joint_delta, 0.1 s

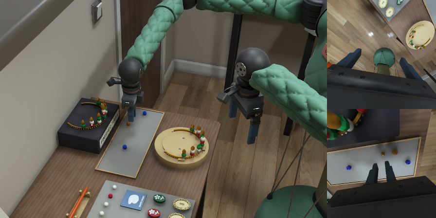R joints 84 45 -96 96 -95 80 -99, 820 -236 863, -1 0 -100, -49 -87 0, 21. L joints 99 55 -85 126 -79 97 -108, 608 205 1121, 0 0 -100, 0 -100 0, 110. Torso joints 662. Base. Camera 1145 1067 1948, -26 -74 -62, -95 31 3

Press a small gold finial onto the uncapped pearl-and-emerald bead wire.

R494504498482491491496500 B500500500
